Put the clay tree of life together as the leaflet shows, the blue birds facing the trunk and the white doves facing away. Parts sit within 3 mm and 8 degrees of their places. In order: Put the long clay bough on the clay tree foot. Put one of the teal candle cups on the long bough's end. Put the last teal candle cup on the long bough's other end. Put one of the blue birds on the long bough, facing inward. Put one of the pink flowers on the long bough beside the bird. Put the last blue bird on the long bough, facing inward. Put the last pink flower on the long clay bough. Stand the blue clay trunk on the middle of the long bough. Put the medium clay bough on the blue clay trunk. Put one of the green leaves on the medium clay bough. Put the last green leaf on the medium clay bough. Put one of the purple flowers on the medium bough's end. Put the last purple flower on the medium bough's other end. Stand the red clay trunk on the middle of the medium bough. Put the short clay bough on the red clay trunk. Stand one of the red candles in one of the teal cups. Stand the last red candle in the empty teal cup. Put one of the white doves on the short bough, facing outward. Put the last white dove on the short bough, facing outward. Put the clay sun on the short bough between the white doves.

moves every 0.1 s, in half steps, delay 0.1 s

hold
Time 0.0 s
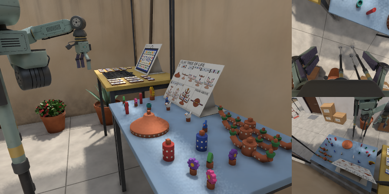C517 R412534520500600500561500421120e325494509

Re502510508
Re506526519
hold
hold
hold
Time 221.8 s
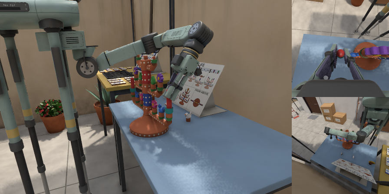C517 R520548417449583476458500591018e509503511

R500516500
R500512500
hold
R500502500
hold
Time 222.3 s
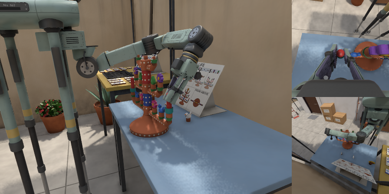C517 R520551417449583476458500591018e509505511

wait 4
R499500498
hold
hold
hold
R500500500500500500517
hold
hold
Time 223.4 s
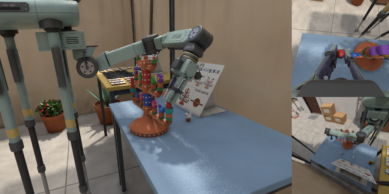C517 R520551417449583476458500591019e509505511

hold
hold
hold
hold
hold
R500478500
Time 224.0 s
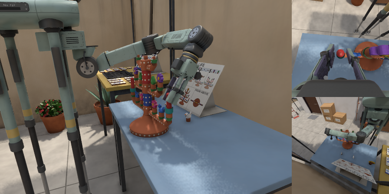C517 R520551417449583476458500591036e509505511

R502454499
R510428499
R526422497503498497503
R561450488507496488500
R591490482510496478500
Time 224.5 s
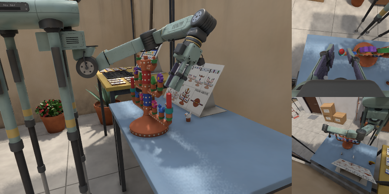C517 R524537416451584477457500590039e508499508

R604524486513496473500
R606542498514494471500
R587552527516494470500
R571558557518494468500
R547556582518494468500
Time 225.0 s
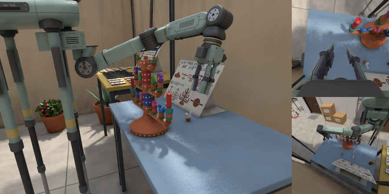C517 R549545417473595487453499588039e507498494

R525554599518494468500e496492599
R505546605516494468500e495504612
R497542605516494470500e491514611
R493538604517494472500e483510601
R490542603519496472500e481514591
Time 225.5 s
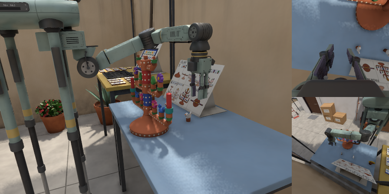C517 R553558444502600501448500585039e506498518

R490544603519496472500e477516586
R491548596518494476500e475510572
R490560586513494482500e476506559
R492564567509498489500e482510545
R494558537
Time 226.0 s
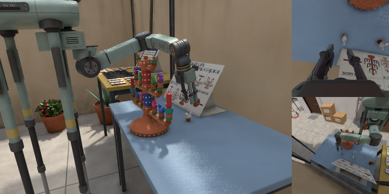C517 R550571469523596515444500583039e499501539

R498544513502500499500
R500524500
hold
hold
hold
R500524500
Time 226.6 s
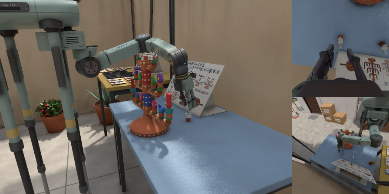C517 R550579472524596517444500583039e499504543

R500550500
R500566500
R500566500
R500554500
R498536501
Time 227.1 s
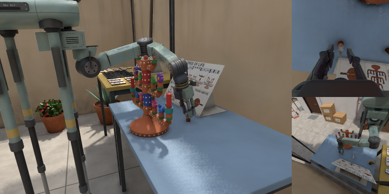C517 R550589472524596517444499583039e501510542

R500518500
hold
hold
R500498500500500500471
hold
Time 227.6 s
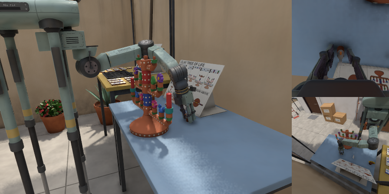C517 R550596472524596517444500583039e502512542

hold
hold
hold
hold
hold
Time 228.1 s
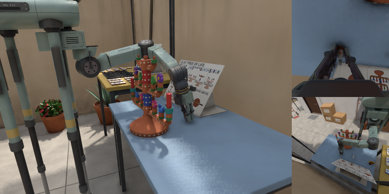C517 R550596472524596517444500583021e502512542

hold
hold
hold
R500478500
R498454501500502500500
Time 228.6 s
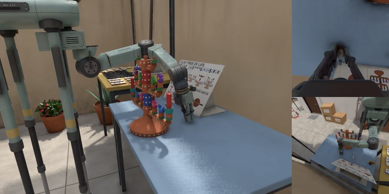C517 R550596472524596517444500583020e502512542

R496424501500510500500
R492406500500520500500
R486408502500530500500
R484416501500536500500
R480424502501538502500e478496531
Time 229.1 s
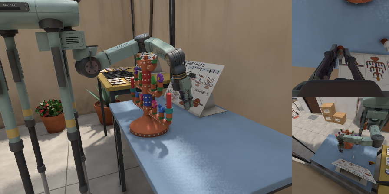C517 R548576472527595513456500590020e497502546

R475426501502538501500e481508535
R472430504500538500500e476498532
R470430503500538500500e471484529
R463432502500538500500
R461434503501538502500
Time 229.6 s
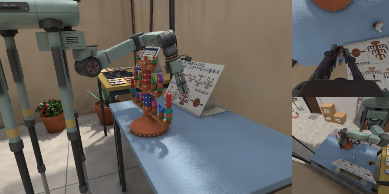C517 R542557472530595503490500599020e490500554

R457438504501538502500
R455438503501538502500
R451440504500540500500
R451440504500540500500
R451440504501538502500
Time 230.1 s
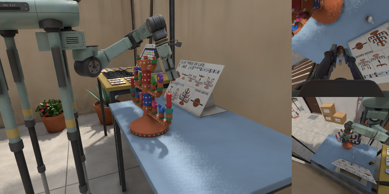C517 R530540473530595493525499597020e482497561

R451438504501538502500
R453440503501538502500
R454440505501538502500
R453440503501538502500e490496507
R453440503501538502500e491494505
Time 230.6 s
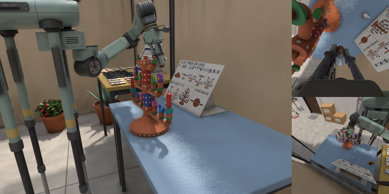C517 R517523474525595483558499582020e477497566

R451440504501538502500
R449438504501538502500
R447436503499538502500
R443438504499536502500
R437448506500528500500
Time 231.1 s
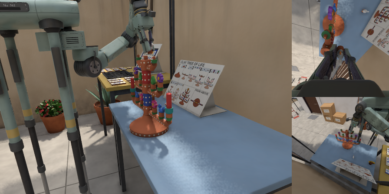C517 R505508475519595476580499560020e476495566

R437464506500520500500
R457494504501510502500
R485522500
R499524498
hold
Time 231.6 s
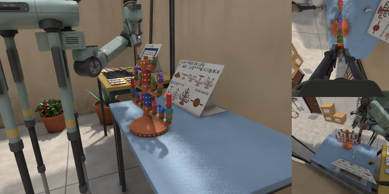C517 R491501477514595473590499543020e475495567

R500500500500500500500
hold
R502502499
R500514500
R500524500
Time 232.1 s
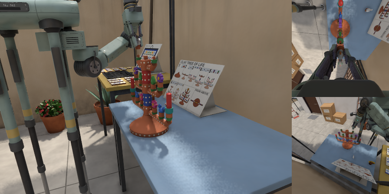C517 R491503476513595473590500543020e475496567

R500526500
R500522500e489504512
R500518500e479494514
R498514501e479492512
R500512500e490500507
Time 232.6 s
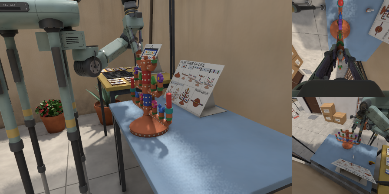C517 R491509476513595473590500543020e473497569

R500512500e495506506
R500512500
R500508500
R500504500
hold
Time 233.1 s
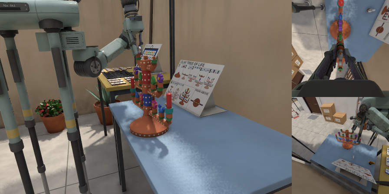C517 R491512476513595473590500543020e471498570

hold
hold
R500500500500500500518
hold
hold
hold
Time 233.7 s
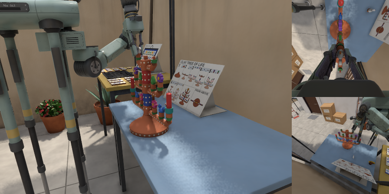C517 R491512476513595473590500543026e471498571

hold
hold
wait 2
R500478500
R501454502
R506428505500502500500
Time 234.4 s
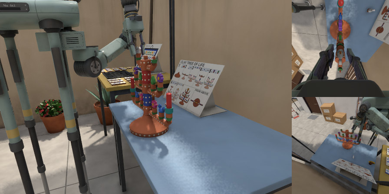C517 R491510476513595473590500543038e471497570

R514420513500504500500
R537454535500514500500
R560496557500524500500e491522519
R568530563500532500500e474526533
R560540557500536500500e470522532
